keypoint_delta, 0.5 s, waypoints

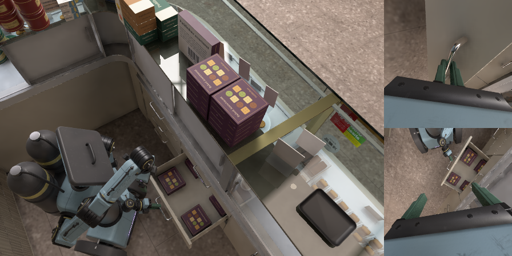R -171 1217 443, 0 100 0, 22 0 98, 110. L -187 1917 494, 85 51 10, 46 -83 30, 12. Camera 2019, 1 87 49, 100 -2 0

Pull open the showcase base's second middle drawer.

R500500500 L497499499513479506485525488
